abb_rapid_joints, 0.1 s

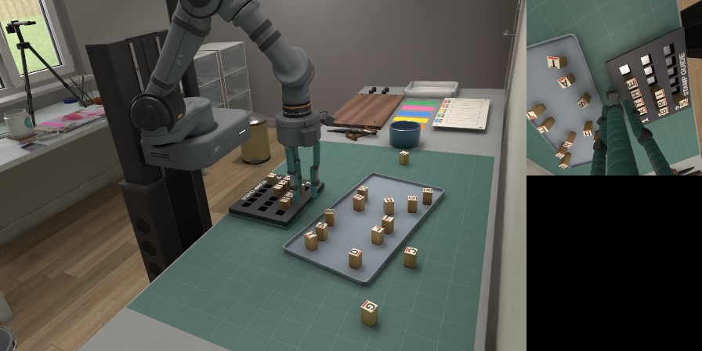R joints 73 -92 27 116 -12 42 83, 416 -45 73, 0 -1 -100, -96 -27 0, 37. Torso joints 738. Base. Camera 791 -808 546, -48 76 -44, 87 48 -11
MoveAbsJ [73.1,-92.1,27.1,116.5,-11.5,42.5,83.0], vmax, fine, tool0;
g_MoveTo 36.7;
Set_torso [738.2];
Set_base [0.0,0.0,0.0];

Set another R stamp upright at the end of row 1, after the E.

MoveAbsJ [65.5,-85.0,33.1,104.7,-13.4,49.1,97.2], vmax, fine, tool0;
Set_base [-0.1,0.0,0.0];
